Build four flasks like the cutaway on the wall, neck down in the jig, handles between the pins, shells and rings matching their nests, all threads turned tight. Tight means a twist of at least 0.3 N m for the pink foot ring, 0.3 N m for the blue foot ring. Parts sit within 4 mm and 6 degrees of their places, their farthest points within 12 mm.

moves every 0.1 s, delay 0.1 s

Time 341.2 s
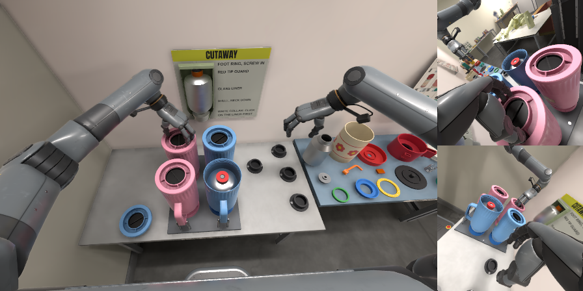C552 R570623359500600501401500515060t517508624i527585625m506585625r487540567e617566274 L460640368498600500410498544074t517499624i528409625m506409625r487460566e414580300

R499500501 L500508499499503497500t500490500
hold
Lt500490500
hold
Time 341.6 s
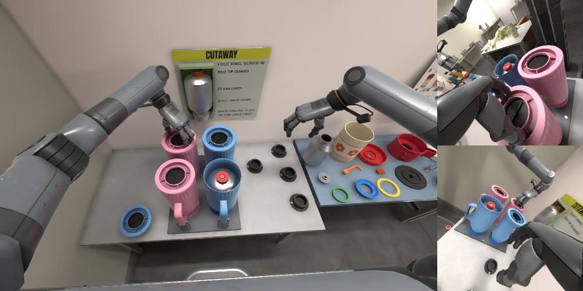C552 R570623359500600501401500515060t517508624i527585625m506585625r487540567e617566274 L460640368498600501416498554073t517499623i528409625m506409625r487460566e418579302

Lt501490501
hold
L500507499
L500500499t501489501
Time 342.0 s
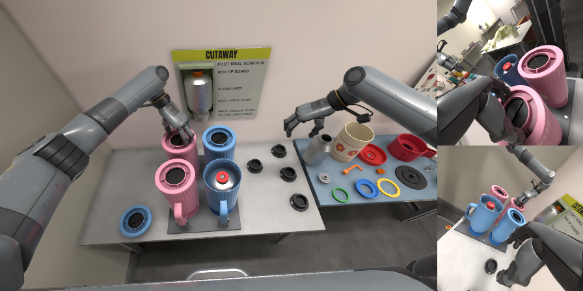C552 R570623359500600501401500515060t517508624i527585625m506585625r487540567e617566274 L460640368498600501416498554073t517499623i528409625m506409625r487460566e417579302

L500493499498498498500
L500493500499480498500t501496500
L500495500500459499500t500506500
L499498498500448499500t499508499
